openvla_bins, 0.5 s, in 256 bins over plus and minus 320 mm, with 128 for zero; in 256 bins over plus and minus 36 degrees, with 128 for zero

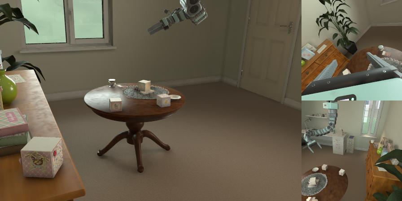R -4 -511 2059, -88 46 14, 13 -5 99, 110. Base. Camera 1233, 3 -94 -33

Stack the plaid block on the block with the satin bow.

127 149 135 128 128 128 255 128 128 128
